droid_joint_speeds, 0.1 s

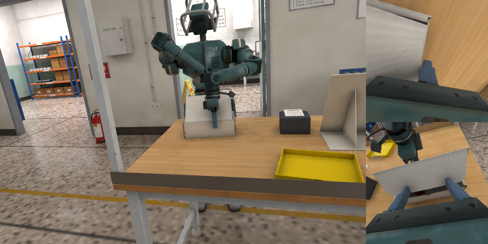R joints 114 -1 -124 122 -133 83 -43, 433 8 136, 81 -1 -58, -3 -100 -2, 90. L joints 80 8 -85 56 -108 81 -44, 609 43 62, 18 0 -98, 98 -5 18, 0. Torso joints 351. Base. Camera 1696 61 414, -95 -14 -28, -11 99 -11

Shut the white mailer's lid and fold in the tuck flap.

[0.00, 0.19, 0.05, -0.17, 0.29, -0.47, -0.48, 0.18, -0.06, -0.10, -0.02, -0.23, 0.01, -0.05, -0.04, 1.00, -0.001, 0.000, 0.000, 0.00]
